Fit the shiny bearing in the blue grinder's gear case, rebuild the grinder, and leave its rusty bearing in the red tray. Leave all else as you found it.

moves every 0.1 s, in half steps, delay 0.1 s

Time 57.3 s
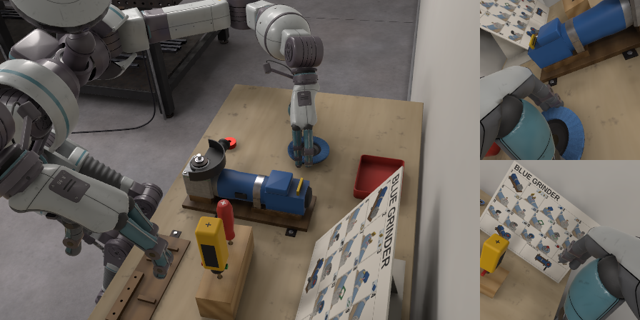C540 R443622355500600499597500475119t521486652i534629654m509630655e327636367 L524693494501600500499500600097t522497654i534383657m509376654e490646626

L499510497e499504502
hold
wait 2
L500504500t500487501i499503501m500510501
Lt499500500i500501500m500501500
Lt500501500i500499500m500499500
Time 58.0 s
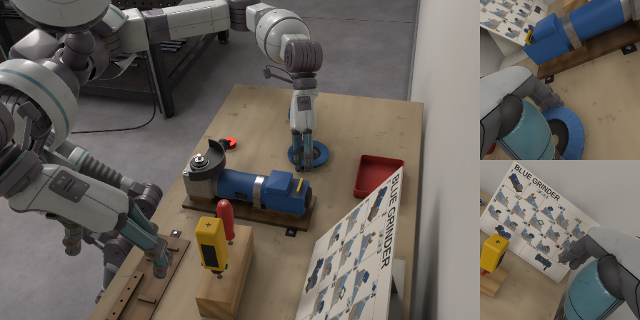C540 R443622355500600499597500475119t521486652i534629654m509630655e327636367 L524695494501600499499501600097t522497654i534383657m509376654e490648626

hold
Lt501499500m500499500
Lt500500501m500498500
Lt500501500i500498499m500498500
L500502500m500498500
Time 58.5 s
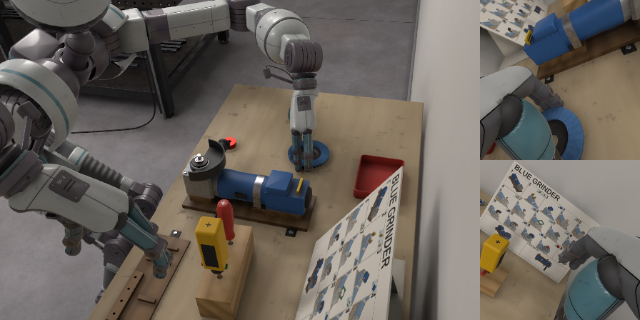C540 R443622355500600499597500475119t521486652i534629654m509630655e327636367 L524695494501600499499501600102t522500654i534382657m509374654e490648626

L500490500m500498500
L500470500
L500444500m500501500
L500424500t500504500i500491498m500502500e502462497
L498408499t500500499i500489497m500503500e503452492
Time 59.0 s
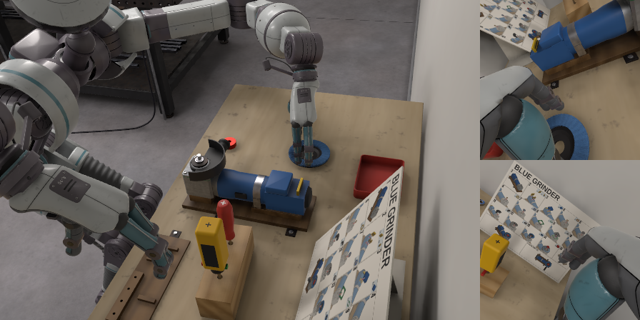C540 R443622355500600499597500475119t521486652i534629654m509630655e327636367 L524687494501600500499500600101t521501654i533386658m509373654e490646626

L499394497t500495499i500494497m500506500e502448489
L486394489t500490499i500502498m500509500e501446487
L465406473500498500500t500490500i501505498m500511500
L442430453500494500500t500490500i501507499m500511500
L425460440500492500500t500489500i500508500m500511500
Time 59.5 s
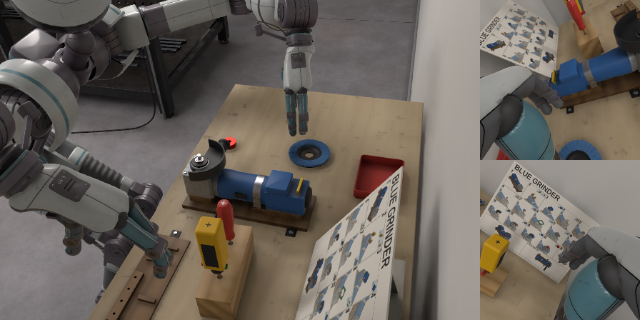C540 R443622355500600499597500475119t521486652i534629654m509630655e327636367 L519660490501600499498501600089t522493653i534383655m509384654e491632622

L413484432500492500500t500489500i500510500m500511500e506466461
L411492431500492500500t500490500i500511500m500511500e506464454
L409494430499492502500t500491500i500511500m500511500e506470449
L409494430499492502500t500492500i500511500m500511500e506474442
L411496431497492501500t500492500i500511500m500512500e504472438
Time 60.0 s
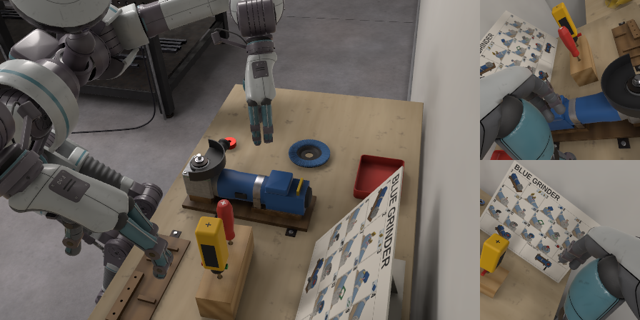C540 R443622355500600499597500475119t521486652i534629654m509630655e327636367 L495656471501600500490500599058t522478653i534399655m509401654e492623610

L412494429498492499500t500492500i500511500m500512500e502466435
L411496431498492499500t500493500i500511500m500510500e500470429
L411494431497492501500t500498500i500505500m500505500e497468427
L418496435499492502500t500498500i500505500m500503500e494468427
L432496447500494500500i500502500e493474434
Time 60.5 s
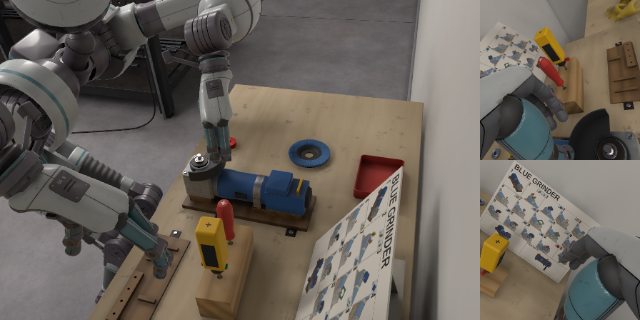C540 R443622355500600499597500475119t521486652i534629654m509630655e327635367 L471654452501600499482501598035t522469653i534413655m509415654e493614592

L453498465t501489497i499506498m500506498e495486456
L481498485t500499500i500502500m500501500e498494484
Lt500493499i500504499m500504499
L502500501t499504501i501498501m500497501
Li500500501
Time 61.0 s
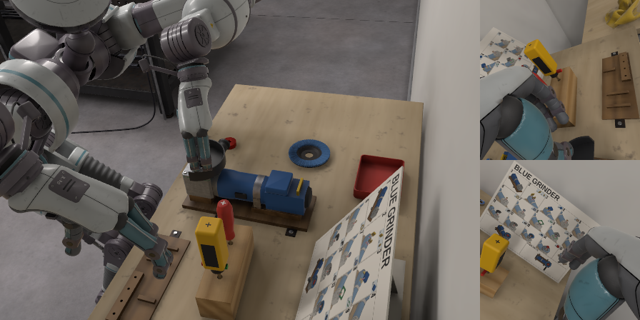C540 R443622355500600499597500475119t521486652i534629654m509630655e327636367 L463654445501600499480501598024t522464652i533418654m509419654e492610581

Li500499501
L500500500
hold
hold
hold
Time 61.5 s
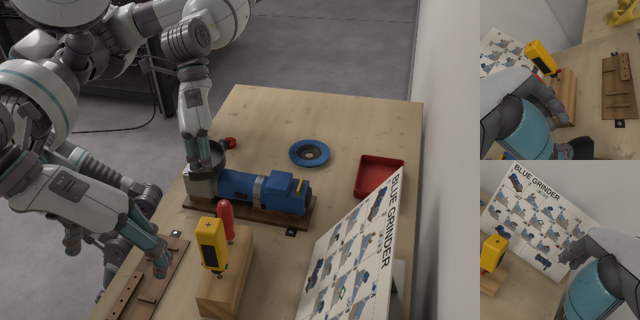C540 R443622355500600499597500475119t521486652i534629654m509630655e327636367 L463654445501600499480502598030t521467653i534417655m509416654e492610581

hold
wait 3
L500514500t500497500i500505499m500503500
L498530499t500496500i500506499m500505500
L498538499499500502500i500506500
L500536500t500496500m500505500
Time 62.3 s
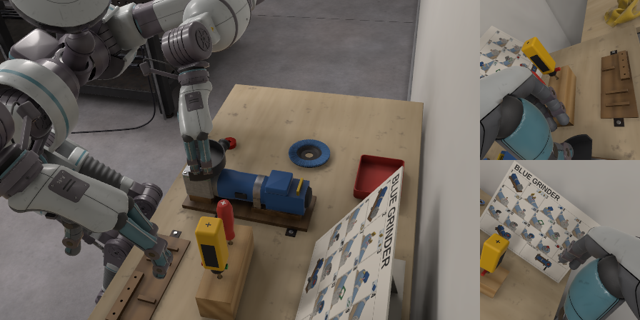C540 R443622355500600499597500475119t521486652i534629654m509630655e327636367 L463657445501600499480501598025t521465653i534421654m509419654e492612581

L499534502
L500528500i500502499m500502499e502508501
L500516500t501486496i499508497m500507497
L500506500t500499500i500499500m500500501
Lt501494499i500502500m500503500
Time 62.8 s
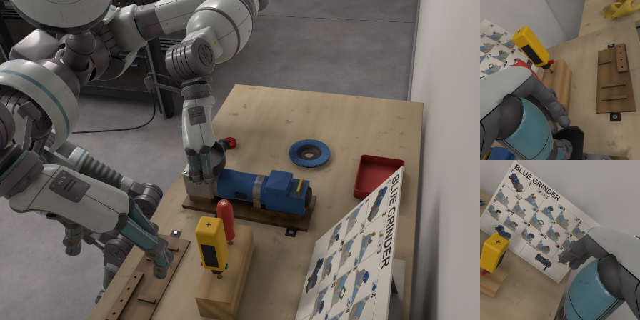C540 R443622355500600499597500475119t521486652i534629654m509630655e327636367 L463665445500600498480502598013t522459652i533426654m509425653e493616582

Lt499507503i501496502m500498502
Lt500501501i500502500m500503500
Lt499499501i500503500m500504500
Lt500495500i500505500m500505500
Lm500505500
